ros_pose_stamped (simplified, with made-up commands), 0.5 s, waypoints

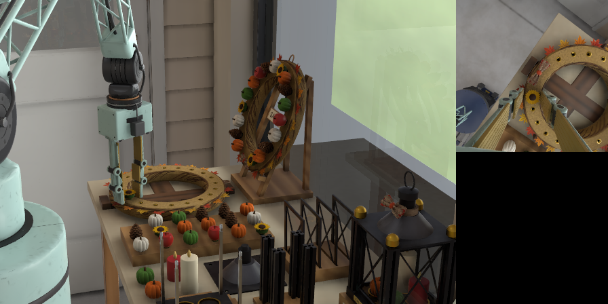R 727 -376 62, -1 0 -100, 46 -89 0, 48. Base. Camera -1123 -53 858, 89 -29 -35, -31 -95 1
pose: {position: {x: 0.7275, y: -0.3758, z: 0.0616}, orientation: {x: -0.972, y: -0.236, z: 0.003, w: 0.001}}
gripper: {position: 0.0484}
base: {forward: 0.0000, left: 0.0000, turn_left: 0.000}

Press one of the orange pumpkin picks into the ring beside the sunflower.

pose: {position: {x: 0.7257, y: -0.3771, z: 0.0875}, orientation: {x: -0.972, y: -0.236, z: 0.002, w: 0.001}}
